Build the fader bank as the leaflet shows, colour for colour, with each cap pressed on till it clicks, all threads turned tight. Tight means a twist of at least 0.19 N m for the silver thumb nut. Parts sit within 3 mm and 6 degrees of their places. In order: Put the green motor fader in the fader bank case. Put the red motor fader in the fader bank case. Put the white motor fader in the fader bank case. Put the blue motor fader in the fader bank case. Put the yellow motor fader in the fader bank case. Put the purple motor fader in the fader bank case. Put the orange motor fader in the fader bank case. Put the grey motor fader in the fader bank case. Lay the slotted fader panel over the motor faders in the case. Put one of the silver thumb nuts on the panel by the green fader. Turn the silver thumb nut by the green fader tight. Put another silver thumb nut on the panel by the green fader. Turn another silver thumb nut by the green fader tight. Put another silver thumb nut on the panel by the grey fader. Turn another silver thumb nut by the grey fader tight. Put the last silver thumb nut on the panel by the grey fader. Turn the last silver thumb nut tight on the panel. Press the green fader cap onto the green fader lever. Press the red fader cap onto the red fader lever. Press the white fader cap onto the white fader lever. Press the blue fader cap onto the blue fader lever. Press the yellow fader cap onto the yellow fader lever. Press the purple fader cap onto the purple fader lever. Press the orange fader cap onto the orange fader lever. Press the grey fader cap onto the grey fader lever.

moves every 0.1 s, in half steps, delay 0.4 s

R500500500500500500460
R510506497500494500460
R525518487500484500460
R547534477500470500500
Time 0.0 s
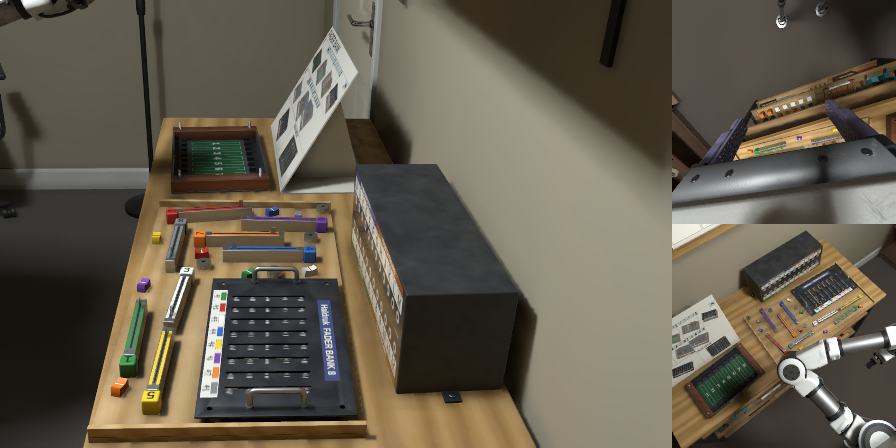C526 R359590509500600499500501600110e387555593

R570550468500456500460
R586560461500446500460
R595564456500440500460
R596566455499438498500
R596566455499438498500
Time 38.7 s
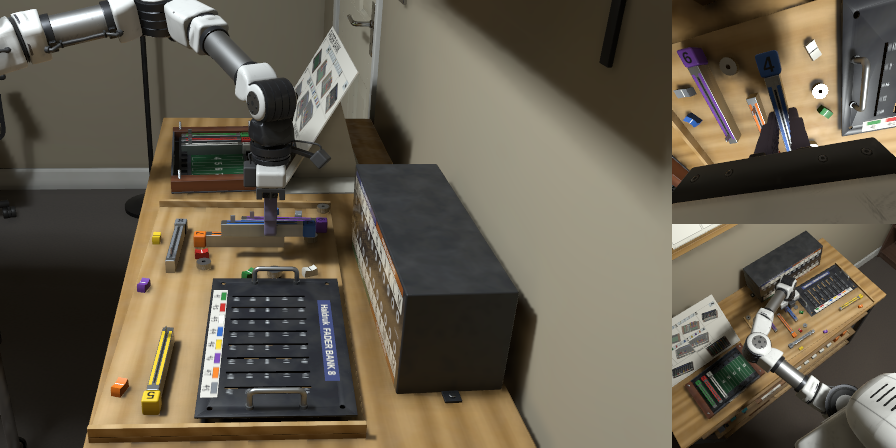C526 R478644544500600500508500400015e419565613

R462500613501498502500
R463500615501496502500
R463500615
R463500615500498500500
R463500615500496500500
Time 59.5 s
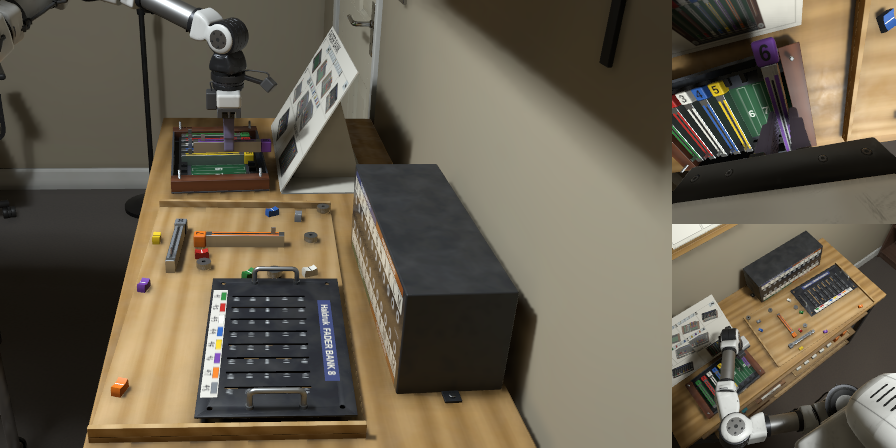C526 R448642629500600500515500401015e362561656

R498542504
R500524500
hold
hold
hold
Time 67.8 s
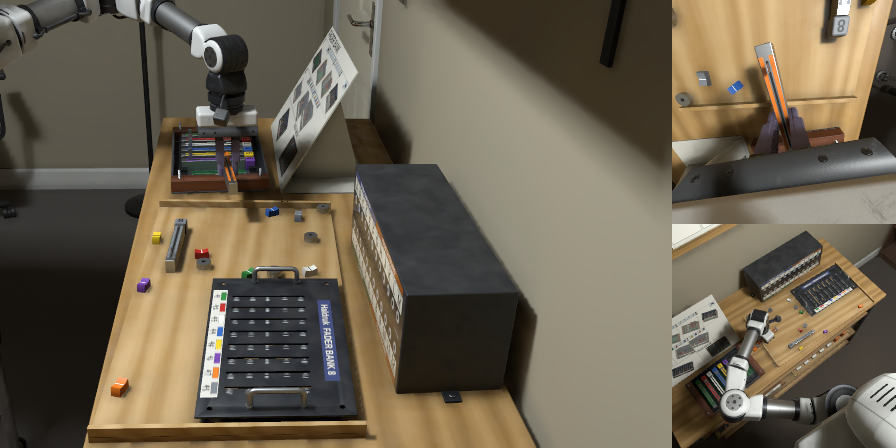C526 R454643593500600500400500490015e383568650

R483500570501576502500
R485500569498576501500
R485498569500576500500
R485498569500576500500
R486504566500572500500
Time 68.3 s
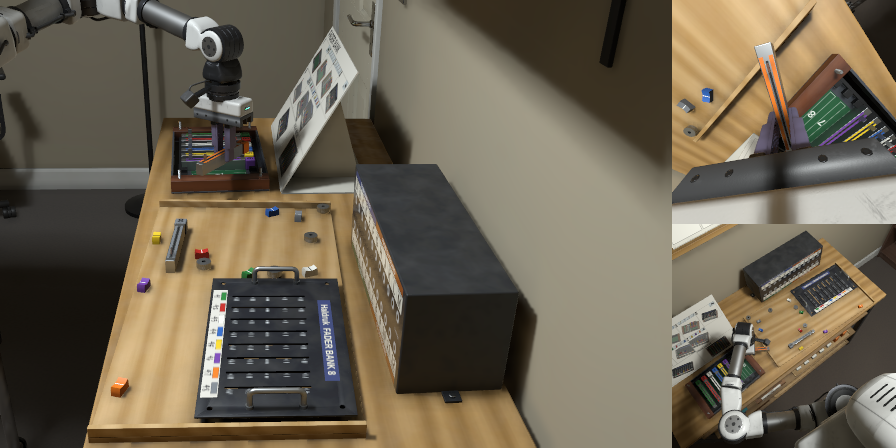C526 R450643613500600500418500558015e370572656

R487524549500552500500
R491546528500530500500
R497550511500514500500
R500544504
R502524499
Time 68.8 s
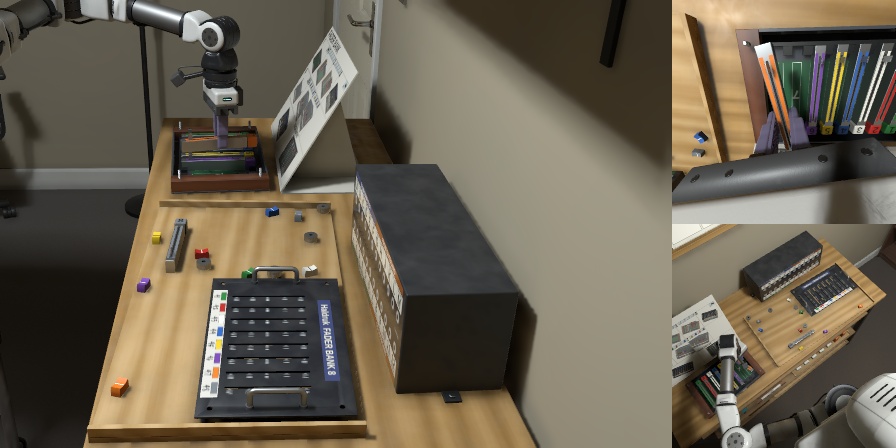C526 R446643631500600500473500596015e360576659

hold
hold
hold
R501508502
R501518502
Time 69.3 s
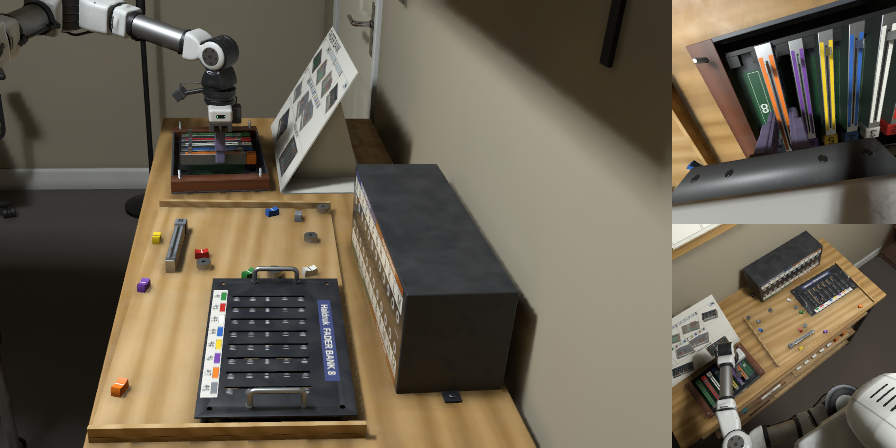C526 R445654633500600500482500598015e360580660

R500522500
R500522500
R500520500
R500518500
R500510500
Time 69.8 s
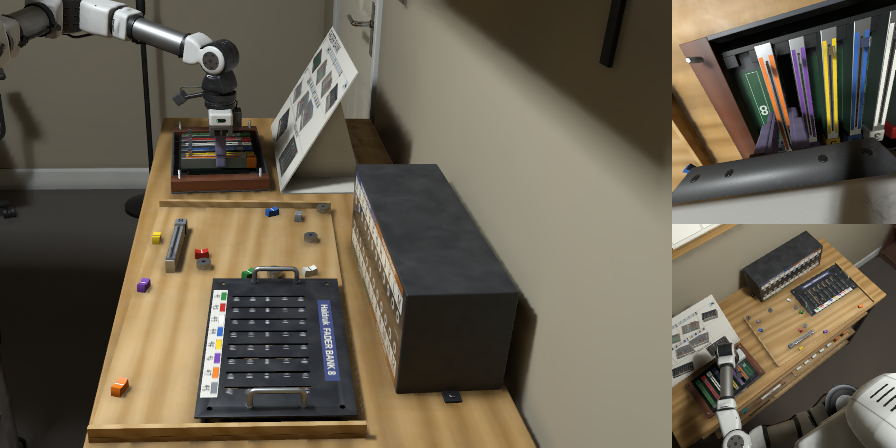C526 R446657633500600499482501598015e360582660

R500504500
hold
hold
R498504501501500502510
R498504501501500502507
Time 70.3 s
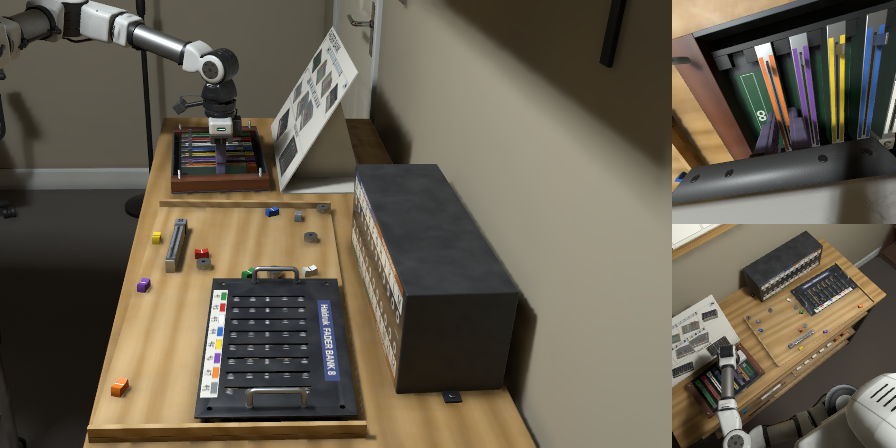C526 R446660634500600500482500598015e360584660

hold
R500502500
R500486500
R500464500
R498440489500496500500
R497416472500488500500
R495426440500472500508
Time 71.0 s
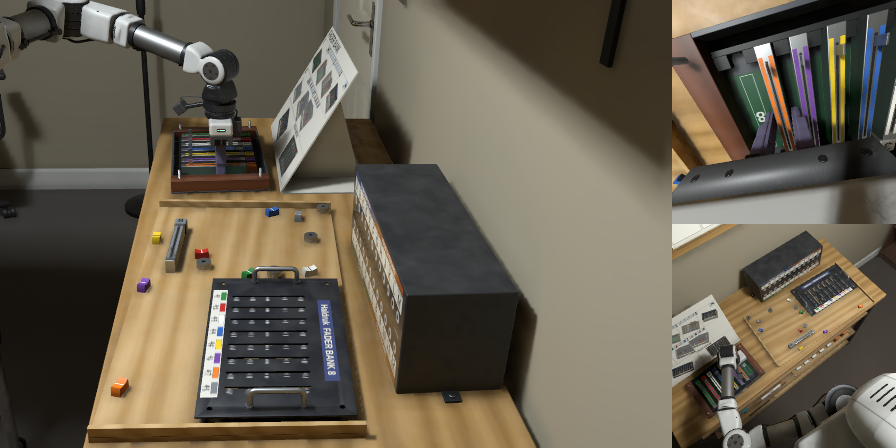C526 R446660634500600500482500598022e361583660

R491462403500454500500e525482492
R490492381500444500500e540490488
R489502374500440500500e553488483
R488500373500438500500
R489500374498438501500
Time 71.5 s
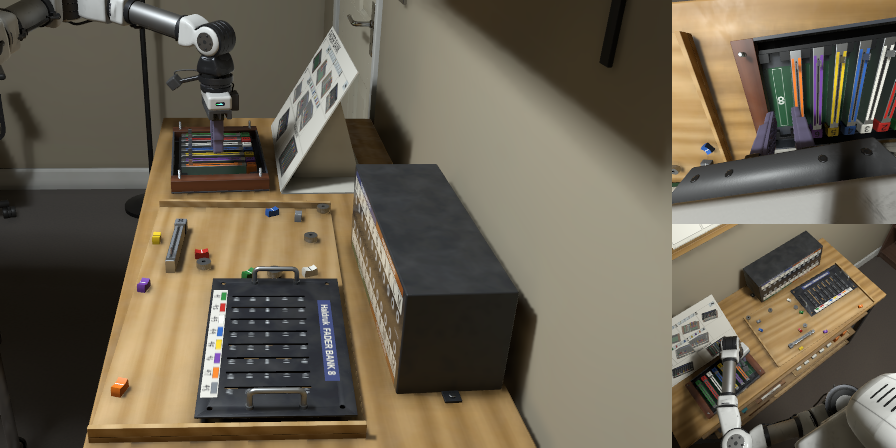C526 R444643621500600500462500593022e362574659

R489502374498440501500
R489500374500440500500
R489500374500440500500
R489500374499440498500
R490500376499440498500
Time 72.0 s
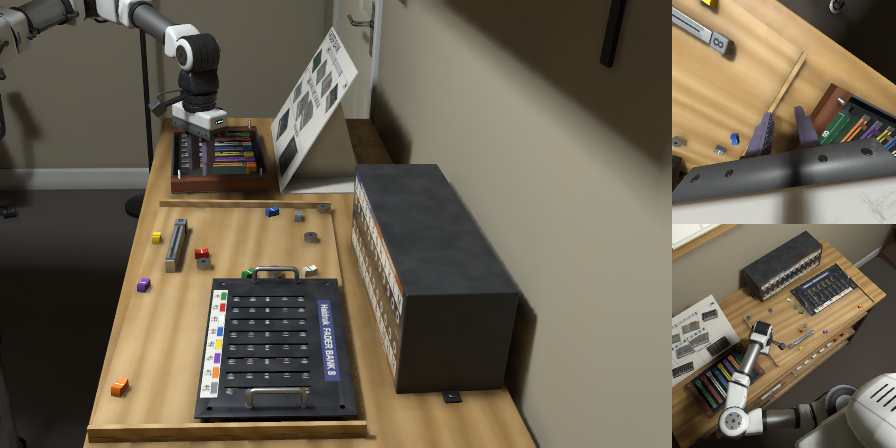C526 R441644586500600500418500558030e380571652

R489498383500442500500
R493508409500456500500
R496522446499474498500
R498524478497488499500
R499512494
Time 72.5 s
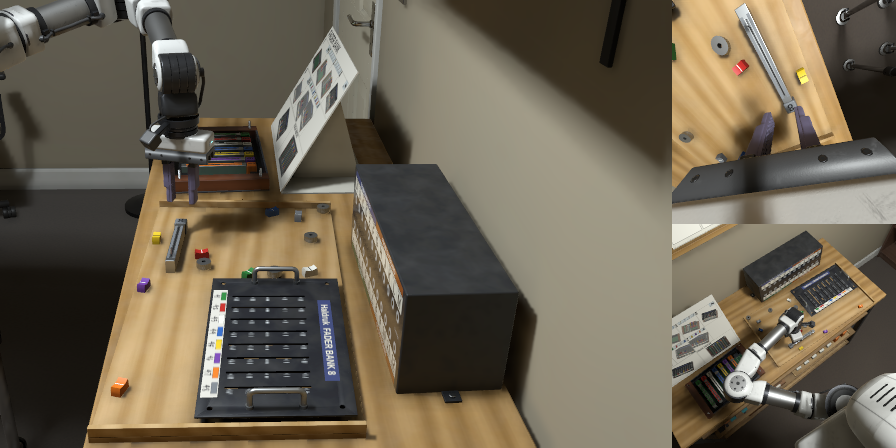C526 R438643552500600501400500506030e404567634

hold
R498500501500500500500
hold
R501508502
R502526503
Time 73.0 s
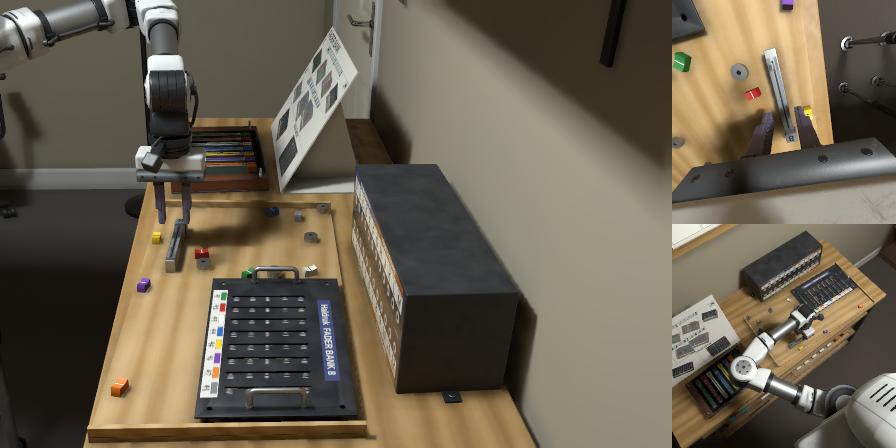C526 R437647545500600500400500493030e409569629

R502538503
R501540502
R501538502
R500534500
R500524500
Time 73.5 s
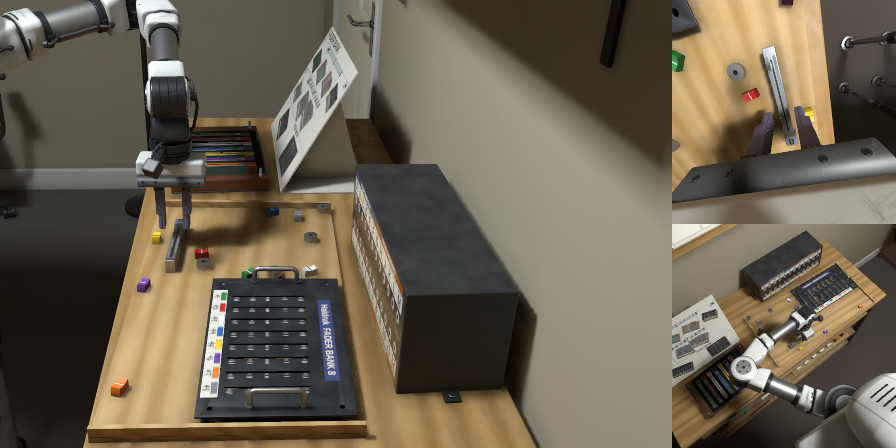C526 R437652545500600500400500493030e410571629

hold
hold
R500500500500502500470
hold
R502500499500500500500
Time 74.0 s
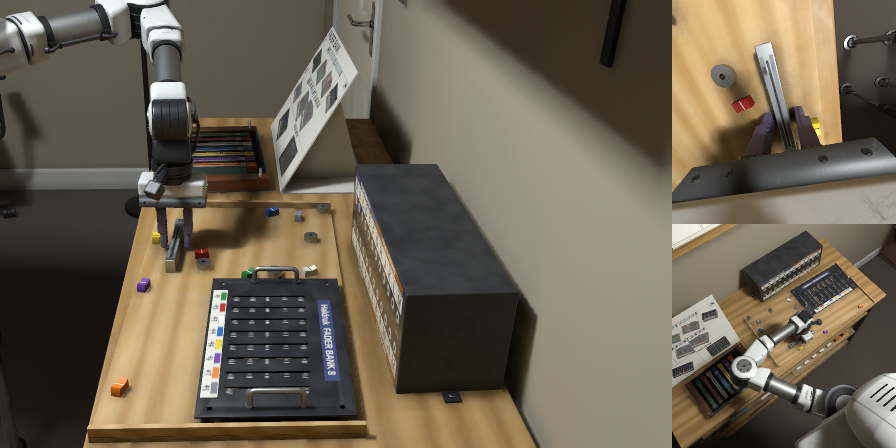C526 R437660546500600500400500493030e411575628

hold
R500500500
hold
hold
hold
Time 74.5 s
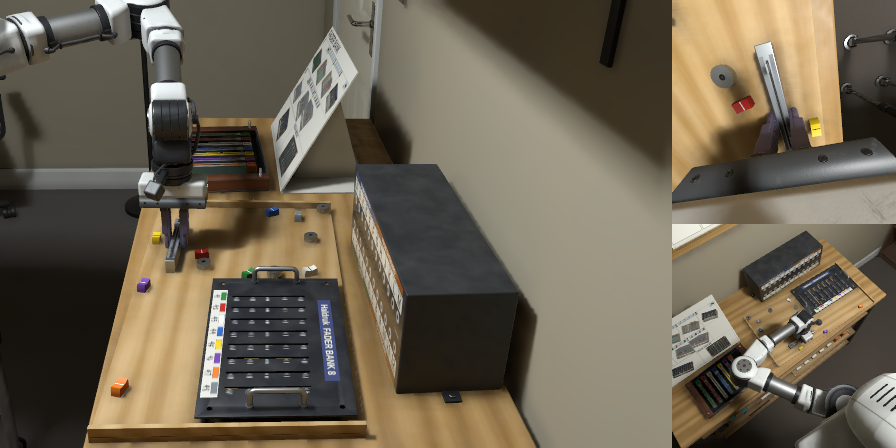C526 R438660545500600500400500494015e411575628

R500480500
R501456502
R502426511500506500500
R502412527500514500500e467460527
R507438563500532500500e448480549
R511474598501550502500
R514494615499560503500
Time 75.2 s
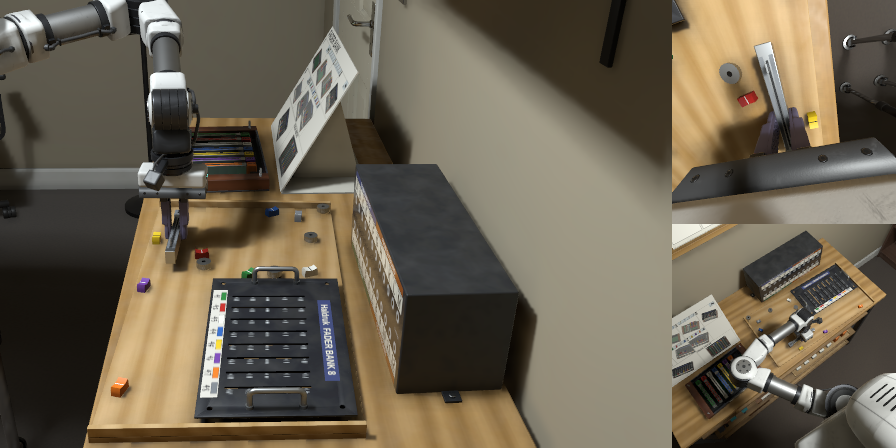C526 R438651546500600500400500496015e409570630

R514498617500562500500
R513500616500560500500
R513500616500560500500
R514500617500562500500
R514500617500562500500
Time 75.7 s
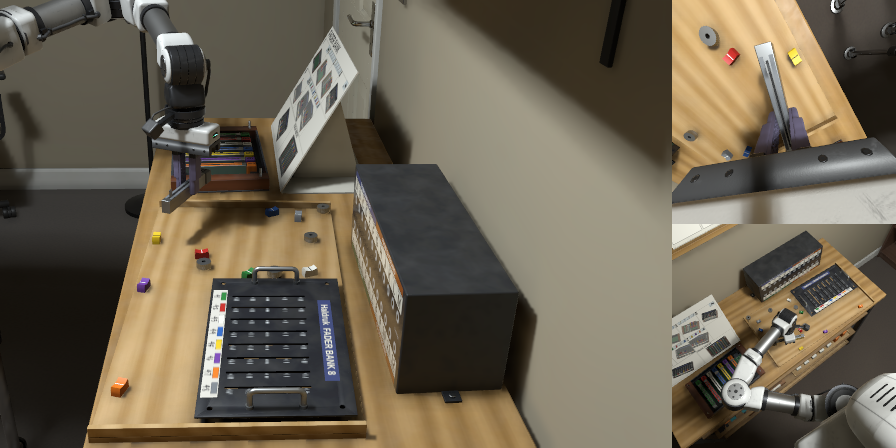C526 R441642572500600499408500540015e390569646

R515500616502562499500
R515500616502562499500
R514502610501558502500
R511506598500552500500
R507524568502536499500
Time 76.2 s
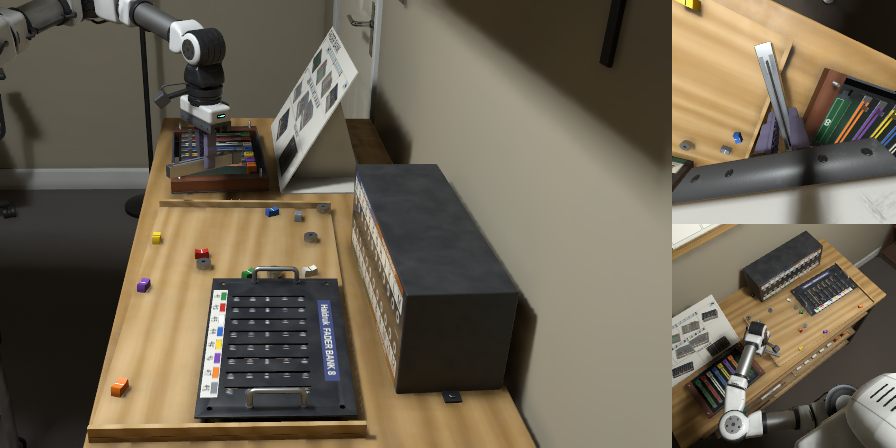C526 R444642604500600499445501583015e371573656

R504544535502520499500
R502550511
R501542502
R500524500
R500506500500500500500
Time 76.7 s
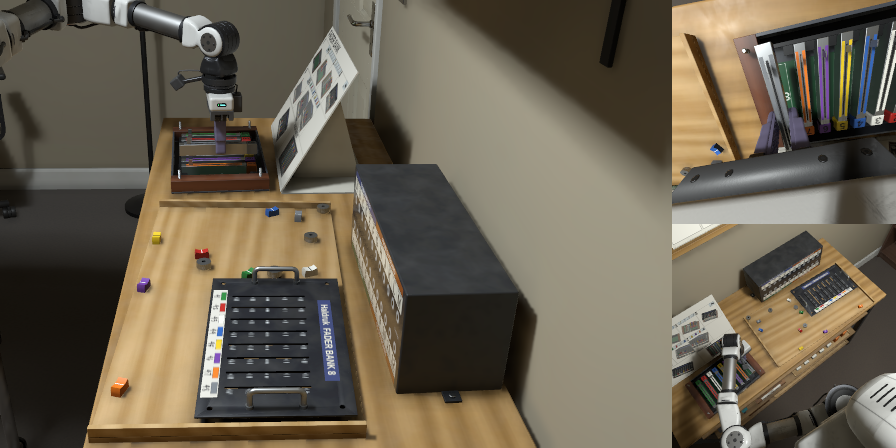C526 R447647626500600500481500598015e363578659

hold
hold
R499510498
R501520497500502500500
R502522499
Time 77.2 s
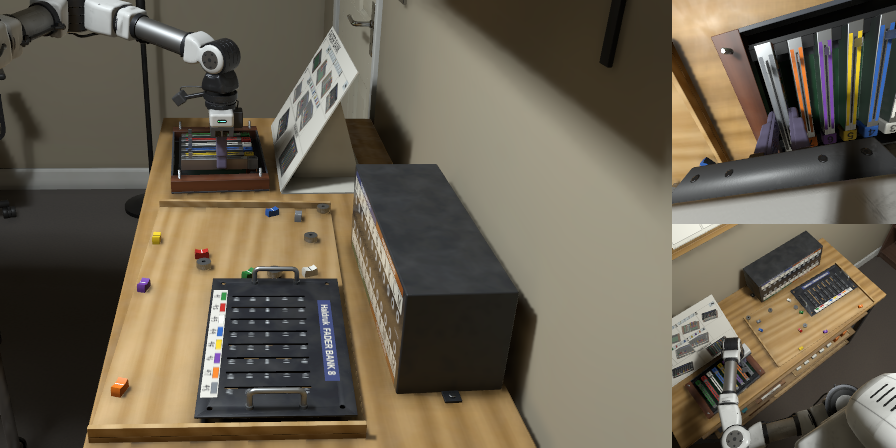C526 R447653626500600500482500598015e364581659

R500520500
R499520498
R500518500
R500510500
hold
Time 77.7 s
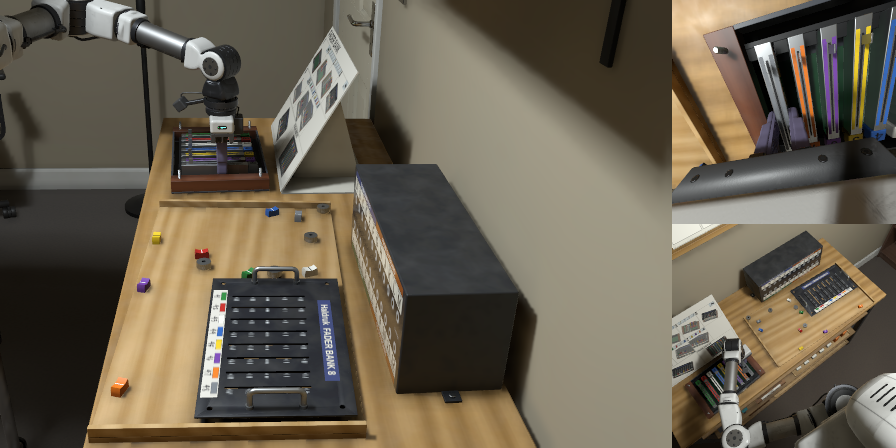C526 R447657626500600500483500599015e364583659

hold
R500500500500500500510
R500500500500500500507
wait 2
R500488500
R500466500
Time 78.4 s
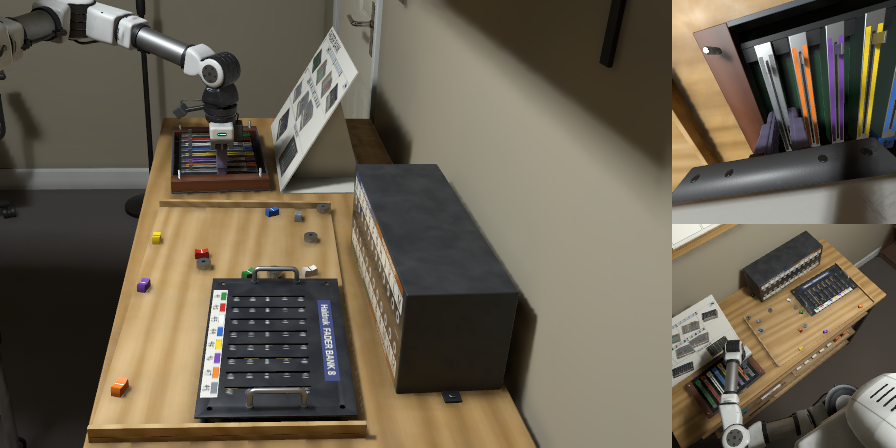C526 R447660626500600500483500599015e364584659

R501436495498498501500
R503408485497492499500
R510412454493478500492
R520448412485458502500
R529482381477444504500
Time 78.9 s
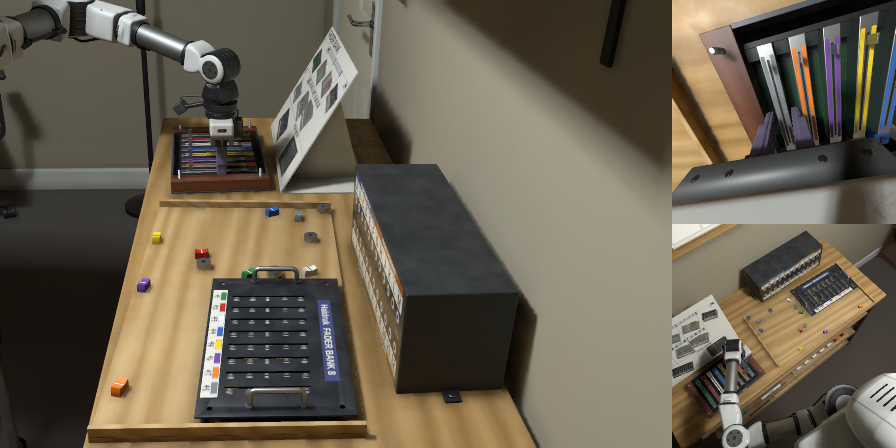C526 R447655626500600500483500599022e364580659

R531496372476438507500
R529498372477438509500
R529498369476438510500
R531500368475438513500
R530500371474440515500
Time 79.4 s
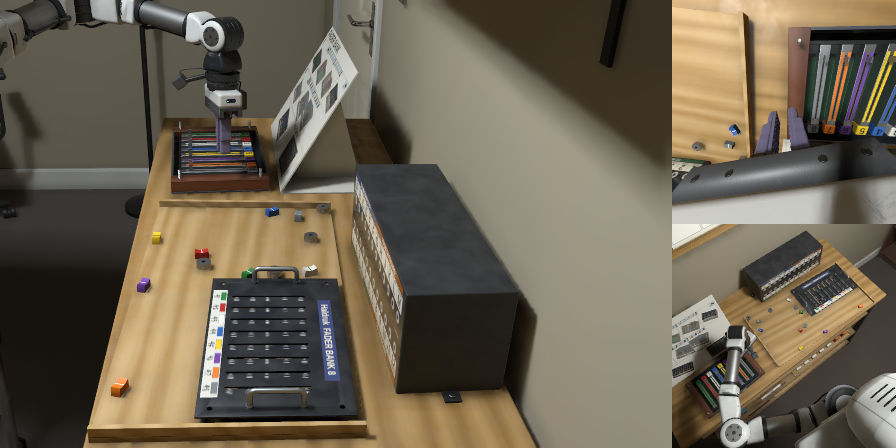C526 R452640605501599487450512586014e374576655

R530498371473440518500
R530498371475440521500
R530498371475442524500
R530498371473444525500
R531498372474444527500
